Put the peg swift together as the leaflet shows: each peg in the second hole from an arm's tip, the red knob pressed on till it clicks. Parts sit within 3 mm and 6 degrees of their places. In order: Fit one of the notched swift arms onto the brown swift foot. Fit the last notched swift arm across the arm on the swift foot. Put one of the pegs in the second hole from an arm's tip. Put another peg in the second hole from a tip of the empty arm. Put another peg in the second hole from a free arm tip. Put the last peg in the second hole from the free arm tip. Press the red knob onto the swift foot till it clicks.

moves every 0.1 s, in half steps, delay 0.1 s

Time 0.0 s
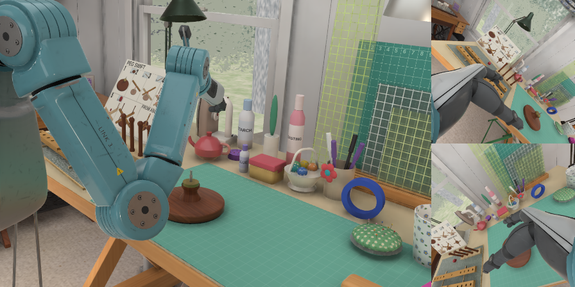C519 R487559505452539578586536534096t515488623i521606624m504606625e469585412 L352579540597518485489478403096t515512623i521394624m504394625e295589455

hold
B500501497
B501502489
B503504478
B504505467
B505507457
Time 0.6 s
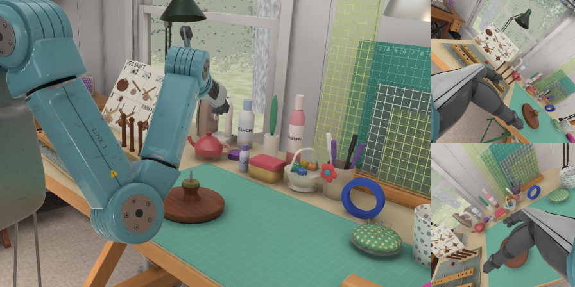C519 R489559500456539581588536530096t515488623i521606624m504606625e468585409 L356579542596518480484478404096t515512623i521394624m504394625e295589458

B506509448
B506510440
B507511434
B508512429
B509512426
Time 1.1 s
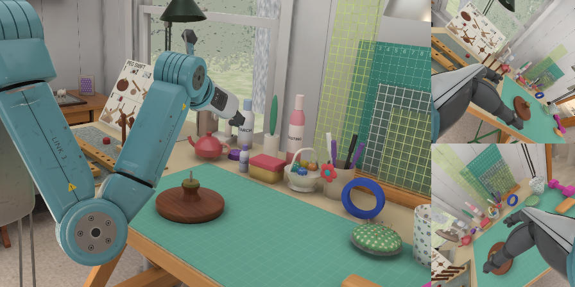C519 R498559478475539589593536510096t515488623i521606624m504606625e457585395 L378579549589518459463478410096t515512623i521394624m504394625e299589479

B509512424
B509512424
B508512426
B508512429
B508511433
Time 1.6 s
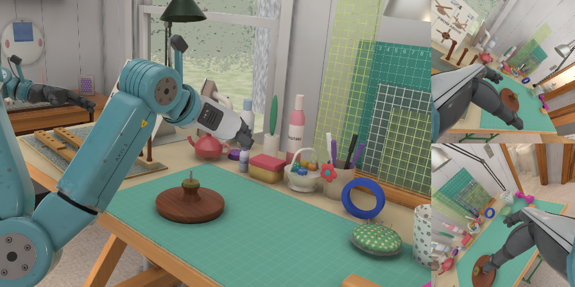C519 R502559447502539592591537482096t515488623i521606624m504606625e439585380 L407579550574518435438478424096t515512623i521394624m504394625e312589507

B507510440
B505509448
B504507456
B504506465
B503504476
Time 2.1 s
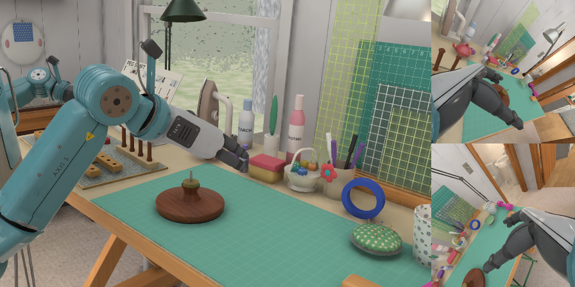C519 R499559425521539589586536464096t515488623i521606624m504606625e422585372 L428579546558518421424478439096t515512623i521394624m504394625e326589524

B502502488
hold
hold
hold
hold
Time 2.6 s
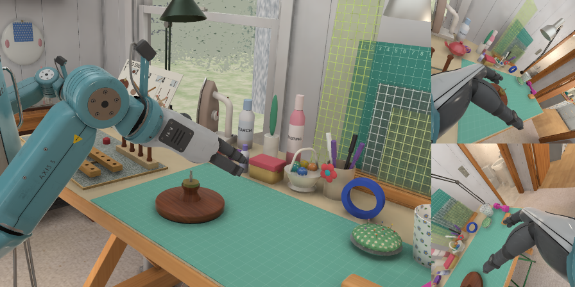C519 R498559422524539589585537461096t515488623i521606624m504606625e418585371 L431579545556518419422478441096t515512623i521394624m504394625e330589527

hold
hold
Li501500500m501500500
Li502500500
Lm502500500
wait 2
Li501500500
hold
Lt500498501i500505501m500502500
R503506504500496502500 L495502507504500501500t500493501i500511501m500508500
R508516509501492504500 L488506514509500504500t500488501i500514501m500512500
R515530518503486506500 L477514529514502512500t500487501i500512500m500512500
R519542527504482509500 L467520541521502516500i500511500m500512500
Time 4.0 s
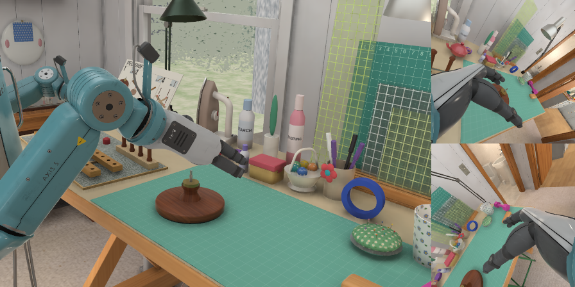C519 R499560423521540589585538464096t515488623i521606624m504606625e419585371 L430580546556521420422479441089t515507624i524405626m506401625e329588528

R525554534504476511500 L458526550528504517500t500495499i500511500m500512500
R529562537506470513500 L455528553530504519500t500497498i500504500m500511500
R533566539507468515500 L455528555532504521500t500492499i500504500m500505500
R534566541506470513500 L455528557532502521500t500499500i500501500m500501500
R532566541504470513500 L455528555532502521500t500492500i500507499m500504499
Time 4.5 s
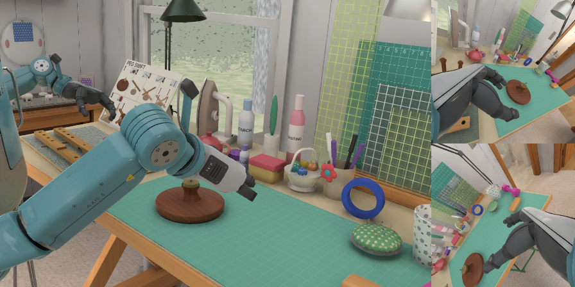C519 R505575432495536593586549486096t515488623i521606624m504606625e425584374 L419588559548549427424481438061t515494624i524418626m506418625e321582538

R530566541505470515500 L455528555532504521500t500497500i500501500m500502500
R532566541505470515500 L455530555532504521500t500496500
R532568543506470513500 L455530555532504521500t500496500i500500501m500502500
R530562539504474511500 L455530553532502521500t500489499i500505499m500506499
R524554532504478511500 L455530553532502521500t500499500i500500499m500501500
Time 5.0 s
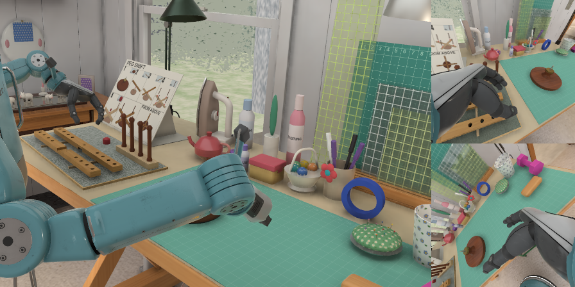C519 R512592443464527589579559514096t515488623i521606624m504606625e439579383 L406597575534576444425486435053t515488625i524420626m506420625e315575545

R516540523502482510500 L455530553530502521500i500498500m500498501
R511526514501490506500 L455530555532504521500
R505512507500496502500 L457530553532504521500t500502500m500498500
L456532551532502521500
L455532553532502521500
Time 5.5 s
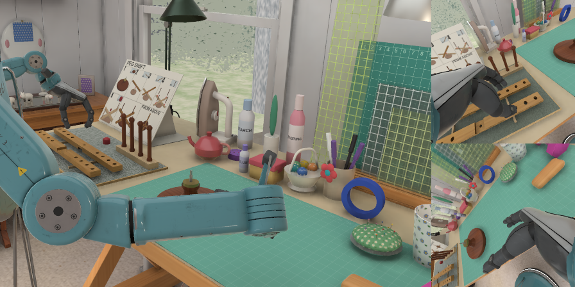C519 R515601449450522584572564527096t515488623i521606624m504606625e450573391 L394605590517593469425491434051t515487624i524420626m506420626e310570547

L455532553532504521500
L457532553533504523500
L457534553532502521500
L457534553532502521500
L456534551530502521500
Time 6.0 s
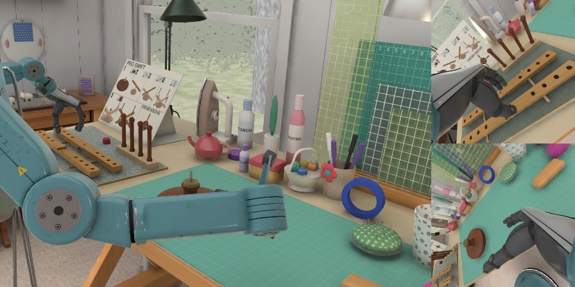C519 R515601449450522584572564526096t515488623i521606624m504606625e450573391 L381614606497600497425496434052t515487624i524420626m506420625e308568546

L461534544528502517500
L468536536523502514500
L480530524516502509500
L490522512509502504500
L497512505
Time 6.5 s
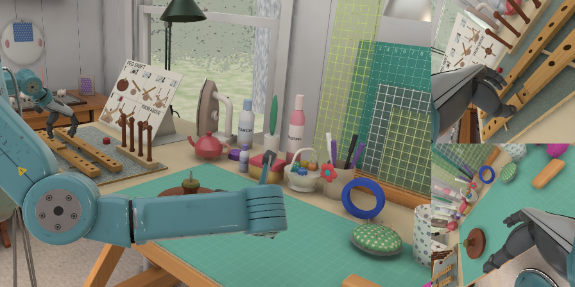C519 R515601449450522584572564526096t515488623i521606624m504606625e450573391 L371623617483597520424500435052t515487624i524420626m506420625e308569544

hold
L500500500
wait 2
L500506500
L498516500
L496530503500498502500
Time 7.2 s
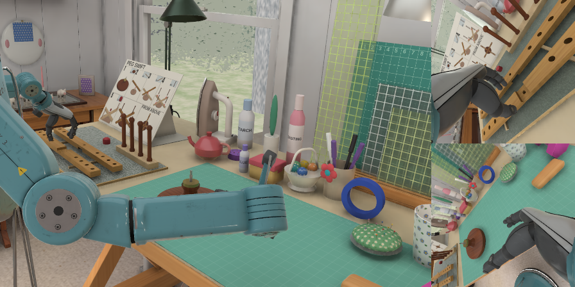C519 R515601449450522584572564526096t515488623i521606624m504606625e450573391 L371625618483596521423500436052t515487624i524420626m506420625e308570544

L497538505
L497540505
L494538503t500497500i500503500m500503500
L496528503t500494500i500505500m500505500
L498516502i500505500
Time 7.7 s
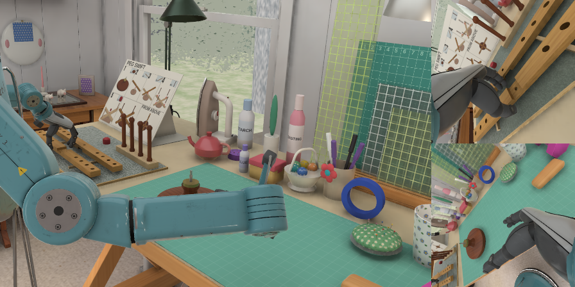C519 R516601449450522584572564526096t515488623i521606624m504606625e450573391 L370634619482596521424500435051t515486624i524420626m506420625e311572543

Lt500495500i500506500m500505500
Lt500496500i500506500m500505500
L500500500t500496500i500506500m500505500
Lt500496500i500506500m500505500
Lt500496500i500501500m500505500
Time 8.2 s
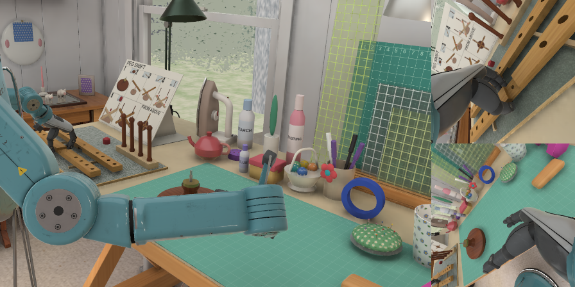C519 R515601449450522584572564526096t515488623i521606624m504606625e450573391 L369636619482596521424500435035t515479624i524429626m506428625e311573543

Lt500495500m500505500
Lt500499500i500503500m501500500
Lt501487497i499509498m500505498
L500496500t502475492i499514496m500511495
L500488500t503467488i498517494m499515493
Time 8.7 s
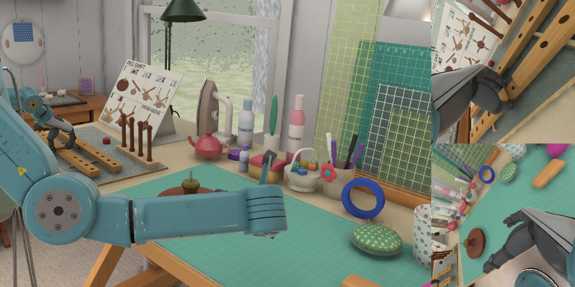C519 R515601449450522584572564526096t515488623i521606624m504606625e450573391 L369636619482596521424500435029t516476625i524432626m506432625e311573543

L500472500m499515494
L500460500i497518494m499516494
L500448500t503468488
L500444500
L500452500
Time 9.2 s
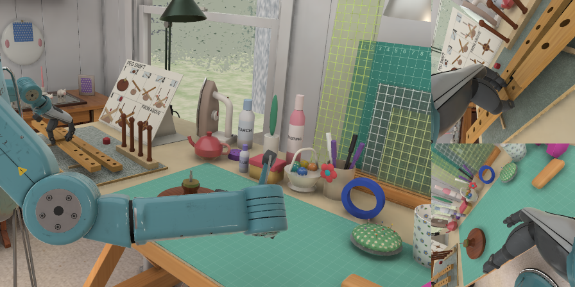C519 R515601449450522584572564526096t515488623i521606624m504606625e450573391 L369627619482596521424500435028t516475624i523432625m506432625e309570544

L500464500
L500480500
hold
hold
hold
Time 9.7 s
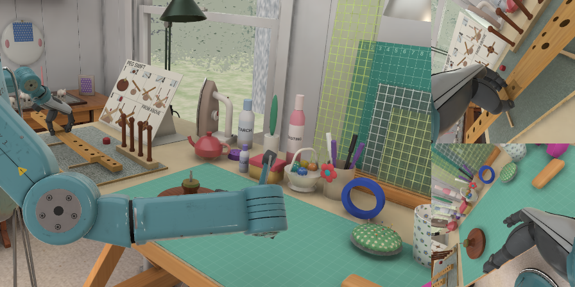C519 R515601449450522584572564526096t515488623i521606624m504606625e450573391 L369621619482596521424500435028t516475624i523432625m506432625e307568545

L511492494
L523484484
L541470470498500498500
L556458459
L568450449
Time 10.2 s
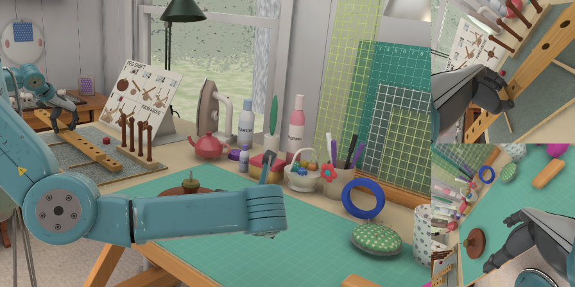C519 R515601449450522584572564526096t515488623i521606624m504606625e450573391 L376616614482596521424500435028t516475624i523432625m506432625e308569545

L575450444
L581458441
L585472440498502498500
L588486437
L590494435
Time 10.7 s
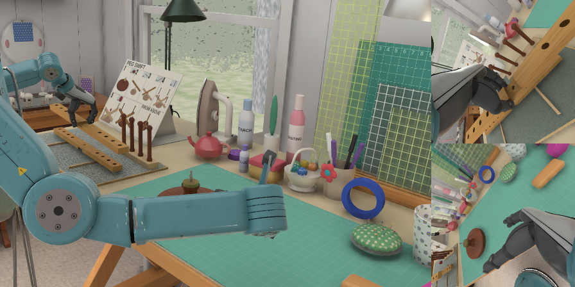C519 R515601449450522584572564526096t515488623i521606624m504606625e450573391 L397606599483596520424500436028t516475624i523432625m506432625e318574550

L589498433498500498500
L589498433
L589498433
L590498435498502498500
L589500433
